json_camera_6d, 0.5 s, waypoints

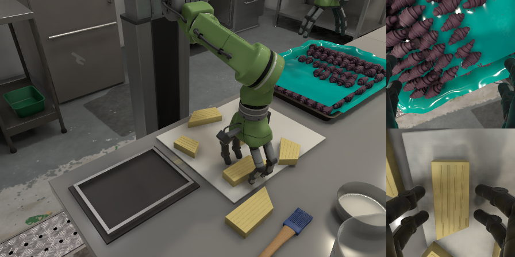R 123 89 747, 0 80 60, -61 -48 63, 60, tips 18 -38 147, 18 38 146, -18 39 146, -18 -38 146. L 474 -356 1166, 0 83 56, -98 11 -16, 126, tips 18 74 147, 18 -74 147, -18 -74 147, -18 74 147. Base. Camera 546, 1 -80 -60
{"right": {"position": [0.123, 0.089, 0.747], "rotation": [-0.793, 0.361, -0.491, -0.610, -0.476, 0.634], "gripper": 0.060, "thumb": [0.018, -0.038, 0.147], "index": [0.018, 0.038, 0.146], "middle": [-0.018, 0.039, 0.146], "ring": [-0.018, -0.038, 0.146]}, "left": {"position": [0.474, -0.356, 1.166], "rotation": [0.196, 0.547, -0.814, -0.981, 0.110, -0.163], "gripper": 0.126, "thumb": [0.018, 0.074, 0.147], "index": [0.018, -0.074, 0.147], "middle": [-0.018, -0.074, 0.147], "ring": [-0.018, 0.074, 0.147]}, "base": [0.000, 0.000, 0.000]}

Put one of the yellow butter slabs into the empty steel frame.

{"right": {"position": [0.121, 0.086, 0.748], "rotation": [-0.793, 0.361, -0.491, -0.610, -0.474, 0.635], "gripper": 0.061, "thumb": [0.018, -0.038, 0.146], "index": [0.018, 0.038, 0.146], "middle": [-0.018, 0.039, 0.146], "ring": [-0.018, -0.038, 0.146]}, "left": {"position": [0.474, -0.356, 1.166], "rotation": [0.196, 0.547, -0.814, -0.981, 0.109, -0.163], "gripper": 0.126, "thumb": [0.018, 0.074, 0.147], "index": [0.018, -0.074, 0.147], "middle": [-0.018, -0.074, 0.147], "ring": [-0.018, 0.074, 0.147]}, "base": [0.000, 0.000, 0.000]}
